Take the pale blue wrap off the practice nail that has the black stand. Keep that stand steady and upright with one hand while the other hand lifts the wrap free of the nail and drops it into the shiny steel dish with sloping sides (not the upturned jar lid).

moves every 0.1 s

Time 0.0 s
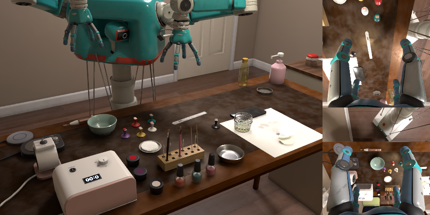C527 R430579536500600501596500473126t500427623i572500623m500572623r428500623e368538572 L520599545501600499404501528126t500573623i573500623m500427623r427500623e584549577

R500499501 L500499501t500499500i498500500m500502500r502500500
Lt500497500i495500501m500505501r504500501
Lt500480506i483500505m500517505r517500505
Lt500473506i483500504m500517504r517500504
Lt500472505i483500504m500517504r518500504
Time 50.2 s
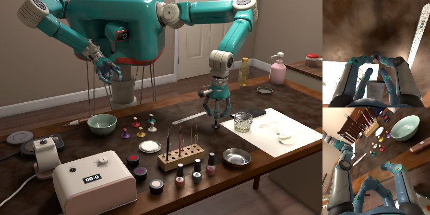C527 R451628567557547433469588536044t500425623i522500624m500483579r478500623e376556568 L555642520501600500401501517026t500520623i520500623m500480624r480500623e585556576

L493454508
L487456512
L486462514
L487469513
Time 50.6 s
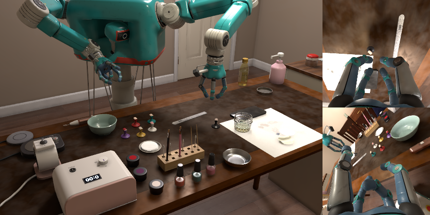C527 R451628567557547433469588536044t500425623i522500624m500483579r478500623e376556568 L550626524501600500401501517026t500520623i520500623m500480624r480500623e585544582

L490477510
L493483507
L496491504
L499496502
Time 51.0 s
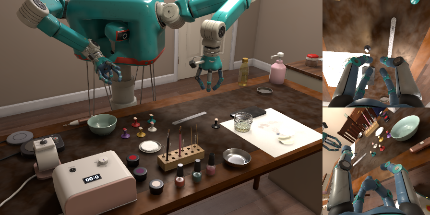C527 R451628567557547433469588536044t500425623i522500624m500483579r478500623e376556568 L547619528500600500401500517026t500520623i520500623m500480624r480500623e584540584

hold
hold
hold
hold
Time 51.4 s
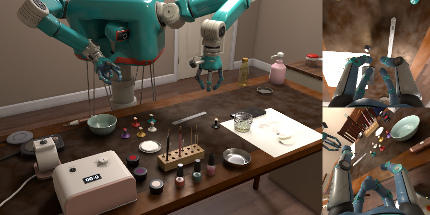C527 R451628567557547433469588536044t500425623i522500624m500483579r478500623e376556568 L547619528500600500401500517026t500520623i520500623m500480624r480500623e584539584

hold
hold
hold
hold
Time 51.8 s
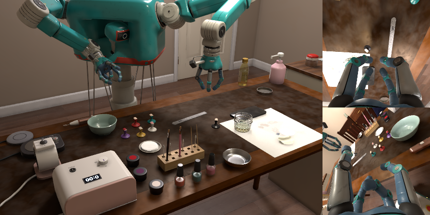C527 R451628567557547433469588536044t500425623i522500624m500483579r478500623e376556568 L547619528500600500401500517026t500520623i520500623m500480624r480500623e584539584

done
